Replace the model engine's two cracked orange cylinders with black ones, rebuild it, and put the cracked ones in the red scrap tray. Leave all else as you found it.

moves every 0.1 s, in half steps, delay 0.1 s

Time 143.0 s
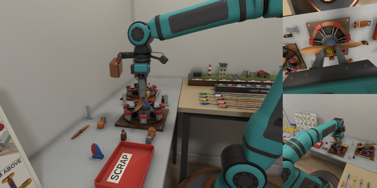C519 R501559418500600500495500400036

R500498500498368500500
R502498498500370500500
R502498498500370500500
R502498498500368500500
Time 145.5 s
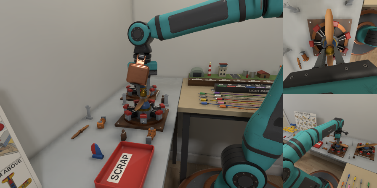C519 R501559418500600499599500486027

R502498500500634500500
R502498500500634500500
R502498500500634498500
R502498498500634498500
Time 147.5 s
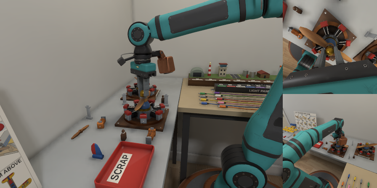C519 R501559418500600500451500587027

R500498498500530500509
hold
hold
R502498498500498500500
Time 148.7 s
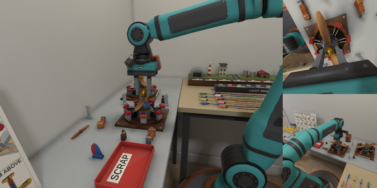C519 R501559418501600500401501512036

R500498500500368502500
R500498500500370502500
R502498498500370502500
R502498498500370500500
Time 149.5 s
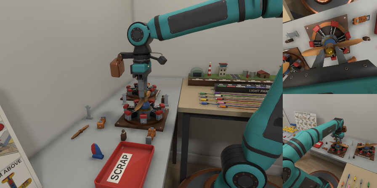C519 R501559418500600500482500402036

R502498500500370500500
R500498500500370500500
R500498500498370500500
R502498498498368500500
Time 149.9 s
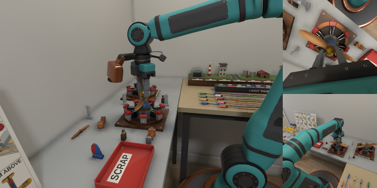C519 R501559418500600500567500426036

R502498498500370500500
R502498498500370500500
R500498498500370500500
R500498498500368500500
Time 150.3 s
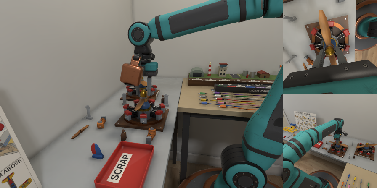C519 R501559418500600500600500497036

R500498498500368500500
R502498498500368500500
R502498498500382500500
R500498498500418500500
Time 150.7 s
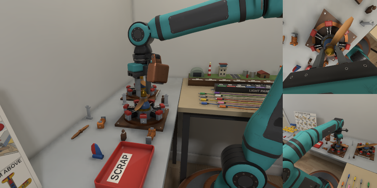C519 R501559418499600500572501569036

R500498498502458500464
hold
hold
hold
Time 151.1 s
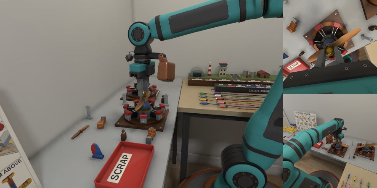C519 R501559418499600500558500581027

hold
R502498498500500498500
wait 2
R502498498500544500500
R502498498500590500500
R502498498500626500500
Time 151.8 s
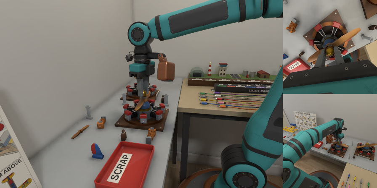C519 R501559418500600500562500578027

R502498498500632500500
R502498498500632500500
R502498498500632500500
R502498498500632500500
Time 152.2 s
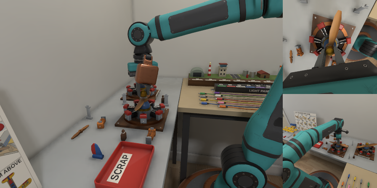C519 R501559418500600500599500512027

R502498498500632500500
R502498498500630500500
R502498498500630500500
R502498498500632500500
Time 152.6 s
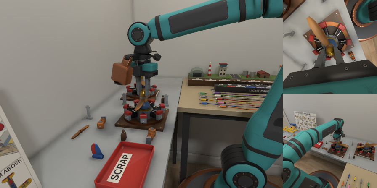C519 R501559418500600500570500429027

R502498498500632500500
R502498498500632500500
R502498498500632500500
R502498498500632500500
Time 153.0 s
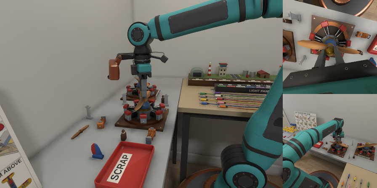C519 R501559418500600500497500400027

R502498498500632500500
R502498498500632500500
R502498498500632500500
R502498498500632500500
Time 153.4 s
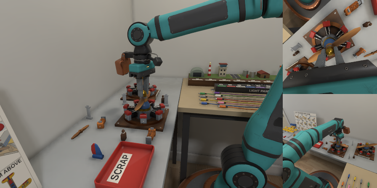C519 R501559418500600500432500427027

R502498498500632500500
R500498498500632500500
R500498500500632500500
R502498500500634500500
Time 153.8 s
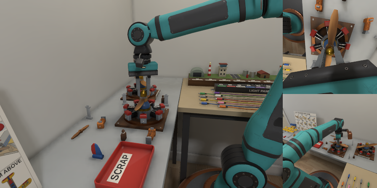C519 R501559418500600500400500498027

R502498498500634500500
R502498498500634500500
R500498498500634500500
R502498498500606500500
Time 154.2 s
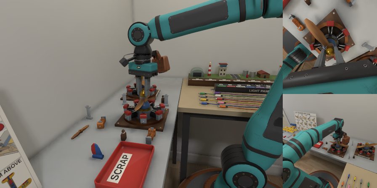C519 R501559418500600500429500571028

R502498498500560500500
R502498498500524500500
hold
hold
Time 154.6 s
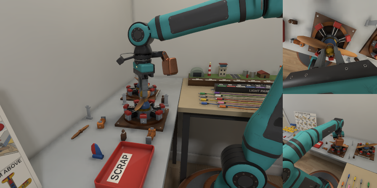C519 R501559418500600500469500595027

R500496498
R500484498
R500464498
R500432498
R498402498500498500510
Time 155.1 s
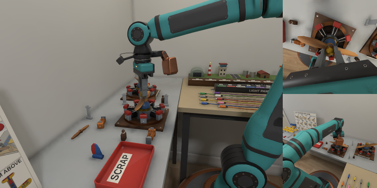C519 R501558418500600500470500595028

R488400495500488500508
R471430489500474500500
R439466482500448500500
R412488473500426500500
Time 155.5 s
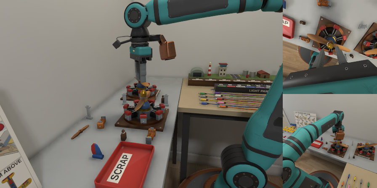C519 R498543417500600500461500592036

R389506465500404500500
R375524460500392500500
R374552457500388502500
R379580460500394502500
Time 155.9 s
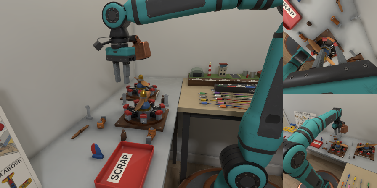C519 R475546411501600500412501548036

R401602466500412502500
R424608474500434502500
R455602484500460502500
R479588492500478502500
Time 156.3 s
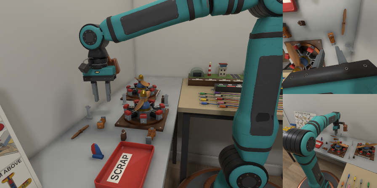C519 R461563406501600500400501506036

R494564495
R500542498
R502520498
R502508500
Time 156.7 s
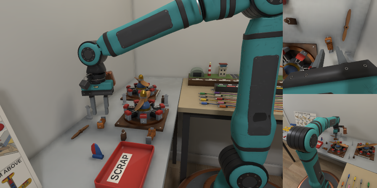C519 R459574406500600500400500500036

hold
hold
hold
R502510500500502500500
R502522500500504500500
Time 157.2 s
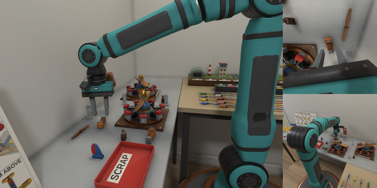C519 R459575406500600500400500500036

R502536500
R502540500
R502534500
R502522498
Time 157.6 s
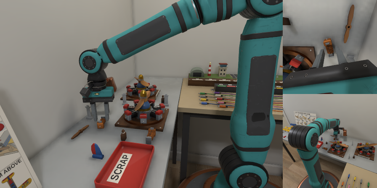C519 R459581406500600500400500502036

R502508498
R502502498
hold
R502498500500500500464
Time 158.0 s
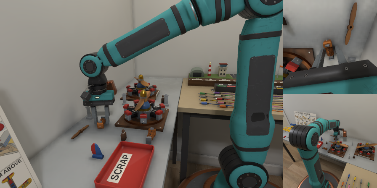C519 R459584406500600500400500502036

hold
hold
hold
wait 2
R502482498
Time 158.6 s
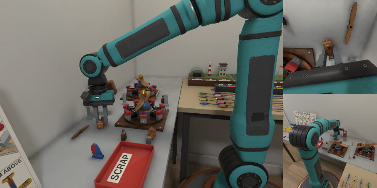C519 R459584406501600500400501502021

R502462498
R502430498
R502408498
R502392500
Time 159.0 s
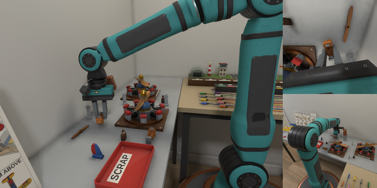C519 R459574406500600500400500502021

R504392496
R510410483
R518434462
R529464428
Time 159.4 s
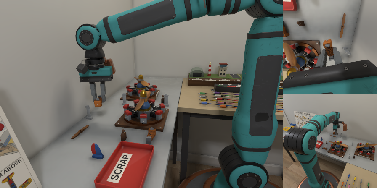C519 R460559404500600500400500502021

R540484399
R552494375
R558498361
R561498353
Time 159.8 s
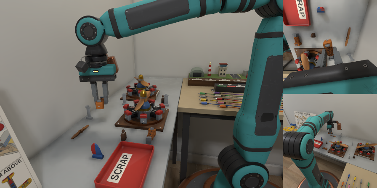C519 R467556384500600501400500502021

R561498351
R561500351
R561504353
R558526361
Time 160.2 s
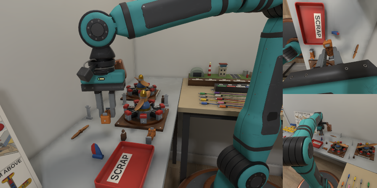C519 R476556361500600501400500502021

R552550375
R542574404
R529584430
R516574461
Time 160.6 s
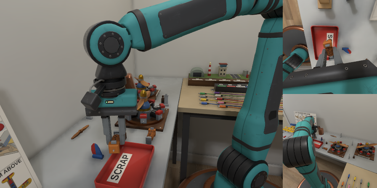C519 R484565340500600501400500502021

R508552483
R504526496
hold
R502500500
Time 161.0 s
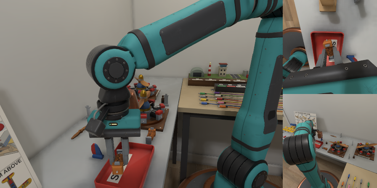C519 R485574337501600500400501502021

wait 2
R504510500
R506522503
R506534503
R504538500
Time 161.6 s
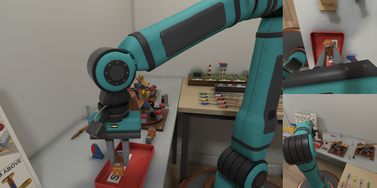C519 R485576337500600500400500502021

R504532500
R504522500
R504510500
R502502498500500502511
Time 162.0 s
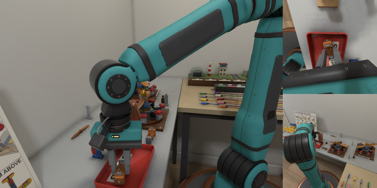C519 R486582337501600500400501502021

hold
hold
R502498500
hold
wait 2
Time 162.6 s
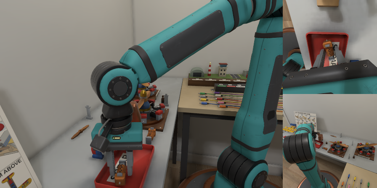C519 R486583337500600500400500502032

R502482498
R502464498
R502432500
R504410502500502500504
R509394513502504500500
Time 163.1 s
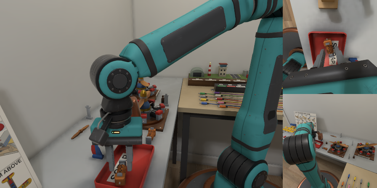C519 R486578337500600500400500502032

R515398528504506500500
R529422555508510499500
R540450580510514499500
R554476606512518497500
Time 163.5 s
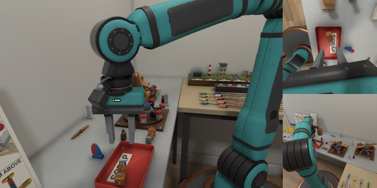C519 R488560342500600502400500505036

R561490618514520497500
R562498623516520498500
R559506616516520498500
R549528599514518497500
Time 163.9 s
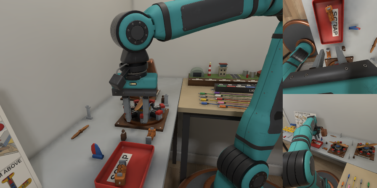C519 R498558361502600509401500517036

R539554578512514497500
R525574549508508499500
R514578525
R507564511502502500500
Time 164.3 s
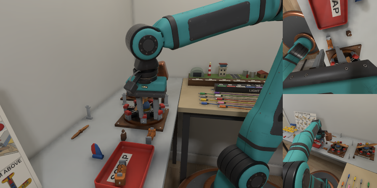C519 R506567377504599516403500526036

R502544502
R502522500
hold
hold
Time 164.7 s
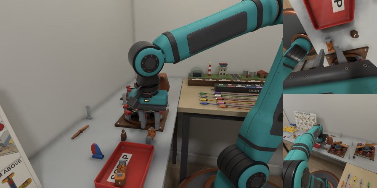C519 R506575378505599516404500527036

hold
R500510498
R500524498
R500538498500502500500
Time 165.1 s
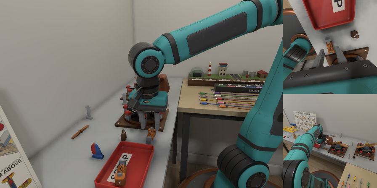C519 R506576378505599516404500527036

R502542498
R502534498
R502522498
R500510498
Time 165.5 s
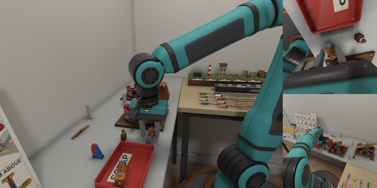C519 R506583378505599516404500528036

hold
hold
R502498498500500500464
hold
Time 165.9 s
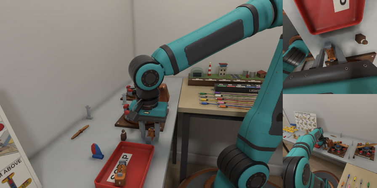C519 R506584378505599516404500527033

hold
hold
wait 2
R500484500
R500464500
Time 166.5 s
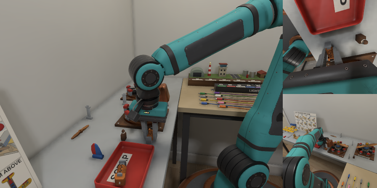C519 R506583378505599516404500527021

R500432500
R500410496
R499394492502498500500
R496394483502496500500
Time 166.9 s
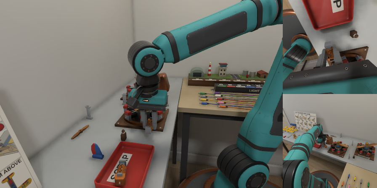C519 R506572378505599516404500528021

R489414465500492500500
R481440444500486500500
R470470419500480500500
R463490404500474500500
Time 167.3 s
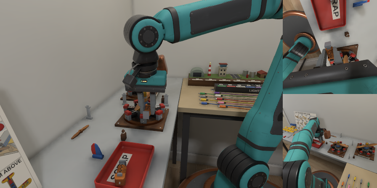C519 R503557371503598517402499522021

R462508400498474500500
R467524408498476500500
R473548427498482500500
R481566446498486500500
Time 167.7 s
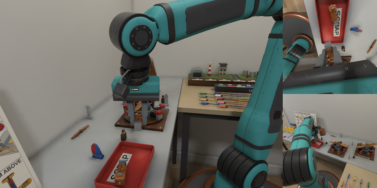C519 R497559355501598518400500507021

R491566469
R498548484500496500500
R501524494
hold
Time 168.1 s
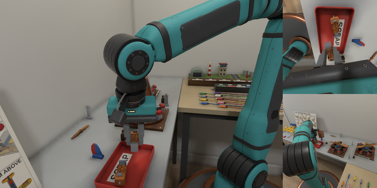C519 R495570349501599517400500502021

hold
R502500500
hold
R502502500
R502514500
